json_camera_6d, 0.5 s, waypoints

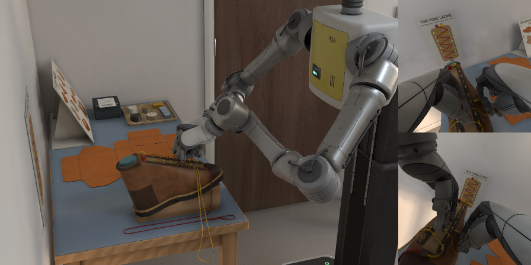R -52 75 1683, -29 96 -2, -88 -27 -39, 0, tips 18 43 122, 20 56 123, 7 49 68, -11 47 60. L -39 81 1638, -13 72 69, 96 -8 27, 4, tips 17 -36 122, 18 -65 124, 7 -47 80, -11 -44 71. Base. Camera 935, -2 -91 -41
{"right": {"position": [-0.052, 0.075, 1.683], "rotation": [0.383, 0.094, -0.919, -0.878, -0.272, -0.394], "gripper": 0.000, "thumb": [0.018, 0.043, 0.122], "index": [0.020, 0.056, 0.123], "middle": [0.007, 0.049, 0.068], "ring": [-0.011, 0.047, 0.060]}, "left": {"position": [-0.039, 0.081, 1.638], "rotation": [-0.252, -0.694, 0.675, 0.959, -0.084, 0.271], "gripper": 0.004, "thumb": [0.017, -0.036, 0.122], "index": [0.018, -0.065, 0.124], "middle": [0.007, -0.047, 0.080], "ring": [-0.011, -0.044, 0.071]}, "base": [0.000, 0.000, 0.000]}

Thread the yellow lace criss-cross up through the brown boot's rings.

{"right": {"position": [-0.052, 0.075, 1.684], "rotation": [0.383, 0.092, -0.919, -0.878, -0.273, -0.394], "gripper": 0.000, "thumb": [0.018, 0.052, 0.118], "index": [0.021, 0.049, 0.120], "middle": [0.006, 0.049, 0.068], "ring": [-0.011, 0.047, 0.060]}, "left": {"position": [-0.038, 0.081, 1.638], "rotation": [-0.251, -0.693, 0.675, 0.959, -0.084, 0.271], "gripper": 0.003, "thumb": [0.017, -0.036, 0.122], "index": [0.019, -0.065, 0.123], "middle": [0.007, -0.047, 0.079], "ring": [-0.011, -0.044, 0.071]}, "base": [0.000, 0.000, 0.000]}
